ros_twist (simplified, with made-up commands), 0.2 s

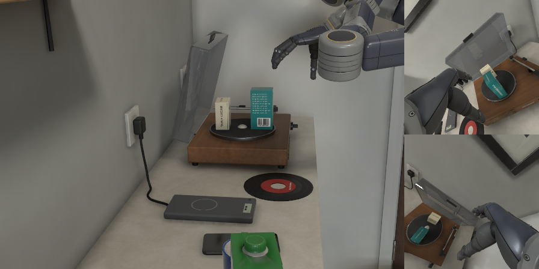R 587 -148 474, 0 0 -100, 100 0 0, 96, tips 15 -12 123, 21 106 124, 4 106 125, -13 107 122, -28 104 102. L 468 6 261, 30 0 -96, -96 0 -30, 94, tips 15 8 124, 21 -101 126, 4 -101 126, -12 -101 122, -28 -100 105. Camera 448 1398 523, 19 -93 -31, -98 -19 -4

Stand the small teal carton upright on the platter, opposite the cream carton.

finished: true
